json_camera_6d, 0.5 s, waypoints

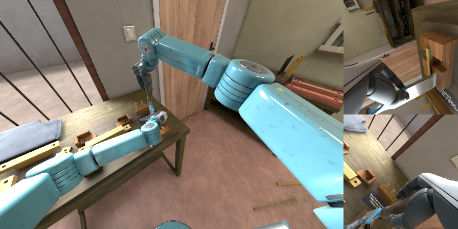R -118 -121 545, 11 71 70, -67 -46 58, 38, tips 15 20 124, 22 73 125, 4 74 125. L -101 2 645, -56 -20 80, -79 43 -45, 0, tips 15 -40 124, 16 -55 125, 7 -45 63. Base. Head -9 43. Camera 576, 0 -73 -68
{"right": {"position": [-0.118, -0.121, 0.545], "rotation": [-0.734, 0.532, -0.423, -0.670, -0.465, 0.578], "gripper": 0.038, "thumb": [0.015, 0.020, 0.124], "index": [0.022, 0.073, 0.125], "middle": [0.004, 0.074, 0.125]}, "left": {"position": [-0.101, 0.002, 0.645], "rotation": [0.254, 0.883, 0.394, -0.787, 0.426, -0.447], "gripper": 0.000, "thumb": [0.015, -0.040, 0.124], "index": [0.016, -0.055, 0.125], "middle": [0.007, -0.045, 0.063]}, "base": [0.000, 0.000, 0.000], "head": [-0.151, 0.749]}

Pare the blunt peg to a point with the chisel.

{"right": {"position": [-0.116, -0.124, 0.546], "rotation": [-0.759, 0.490, -0.429, -0.647, -0.492, 0.583], "gripper": 0.038, "thumb": [0.015, 0.020, 0.124], "index": [0.022, 0.073, 0.125], "middle": [0.004, 0.074, 0.125]}, "left": {"position": [-0.101, 0.007, 0.648], "rotation": [0.254, 0.887, 0.386, -0.786, 0.422, -0.451], "gripper": 0.000, "thumb": [0.019, -0.062, 0.115], "index": [0.020, -0.035, 0.116], "middle": [0.007, -0.045, 0.063]}, "base": [0.000, 0.000, 0.000], "head": [-0.151, 0.749]}
